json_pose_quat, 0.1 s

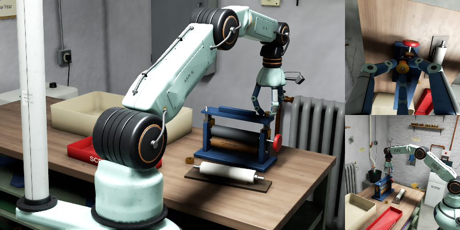R 641 -148 181, -1 0 -100, -87 50 0, 30, tips 0 -23 147, 20 11 146, -19 12 146. Base. Camera -835 -469 638, 87 39 -30, 41 -91 0
{"arm": {"position": [0.641, -0.148, 0.181], "rotation": [0.003, 0.500, -0.866, 0.000], "gripper": 0.030, "thumb": [0.000, -0.023, 0.147], "index": [0.020, 0.011, 0.146], "middle": [-0.019, 0.012, 0.146]}, "base": [0.000, 0.000, 0.000]}

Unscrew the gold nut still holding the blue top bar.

{"arm": {"rotation": [0.003, 0.320, -0.947, -0.001], "gripper": 0.034, "thumb": [0.000, -0.025, 0.147], "index": [0.022, 0.012, 0.146], "middle": [-0.021, 0.013, 0.147]}}
